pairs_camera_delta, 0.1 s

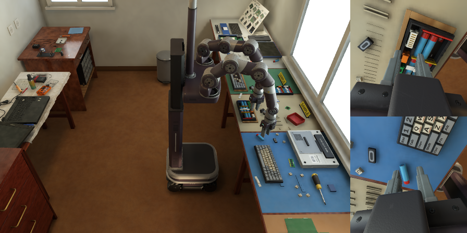R 600 115 1898, 0 74 67, -87 33 -37, 31. L 588 -59 2119, -1 75 66, -99 10 -12, 30. Base. Camera 1435, 0 -75 -66

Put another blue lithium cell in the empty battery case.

R: position x=-1 y=-19 z=+37 rotation rx=-0.4 ry=-0.1 rz=+0.1 | L: position x=-1 y=-47 z=+29 rotation rx=+0.6 ry=-15.0 rz=-13.2 | base forward=+0 left=+0 turn_left=+0.0
